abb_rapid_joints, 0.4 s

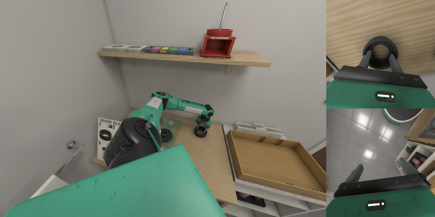R joints 29 67 -32 124 -107 100 -136, 442 -372 218, 0 0 -100, 0 100 0, 110. L joints 53 59 -72 74 75 -71 41, 596 515 40, -1 0 -100, -45 89 1, 54. Torso joints 767. Base. Head 68 39. Camera 86 80 749, 28 72 -63, 93 -37 0
T_ROB_R: MoveAbsJ [28.9,67.2,-32.5,124.3,-107.4,99.7,-135.5], vmax, fine, tool0;
T_ROB_R: g_MoveTo 110.0;
T_ROB_L: MoveAbsJ [52.5,58.7,-71.8,73.8,75.5,-71.3,41.1], vmax, fine, tool0;
T_ROB_L: g_MoveTo 54.5;
Set_torso [766.8];
Set_base [0.0,0.0,0.0];
Set_head [68.4,38.9];

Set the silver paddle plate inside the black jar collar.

T_ROB_R: MoveAbsJ [28.9,67.3,-32.4,124.3,-107.4,99.7,-135.5], vmax, fine, tool0;
T_ROB_L: MoveAbsJ [53.5,63.5,-70.2,79.2,76.8,-74.4,42.2], vmax, fine, tool0;
